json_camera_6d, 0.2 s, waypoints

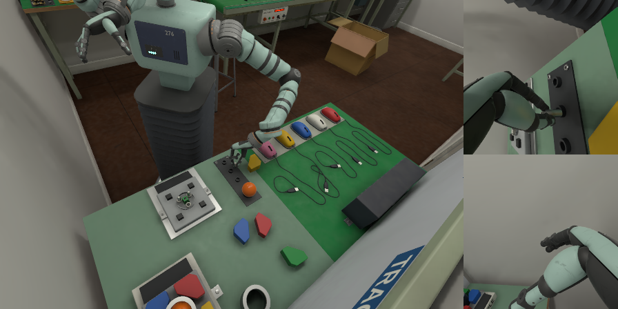R -306 -246 521, 31 95 -5, -90 28 -33, 81, tips 13 -10 103, 18 89 104, 3 90 105. L 15 35 868, -20 90 39, 97 25 -8, 0, tips 12 -30 105, 13 -49 106, 6 -37 58. Base. Camera 742, 9 -62 -78
{"right": {"position": [-0.306, -0.246, 0.521], "rotation": [0.305, -0.143, -0.941, -0.901, 0.276, -0.334], "gripper": 0.081, "thumb": [0.013, -0.010, 0.103], "index": [0.018, 0.089, 0.104], "middle": [0.003, 0.090, 0.105]}, "left": {"position": [0.015, 0.035, 0.868], "rotation": [0.170, -0.359, 0.918, 0.966, 0.247, -0.082], "gripper": 0.000, "thumb": [0.012, -0.030, 0.105], "index": [0.013, -0.049, 0.106], "middle": [0.006, -0.037, 0.058]}, "base": [0.000, 0.000, 0.000]}

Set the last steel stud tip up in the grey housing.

{"right": {"position": [-0.307, -0.246, 0.521], "rotation": [0.305, -0.143, -0.942, -0.901, 0.276, -0.334], "gripper": 0.081, "thumb": [0.013, -0.010, 0.103], "index": [0.018, 0.089, 0.104], "middle": [0.003, 0.090, 0.105]}, "left": {"position": [-0.009, 0.049, 0.839], "rotation": [0.061, -0.381, 0.922, 0.988, 0.152, -0.002], "gripper": 0.000, "thumb": [0.013, -0.037, 0.103], "index": [0.014, -0.042, 0.104], "middle": [0.006, -0.037, 0.058]}, "base": [0.000, 0.000, 0.000]}
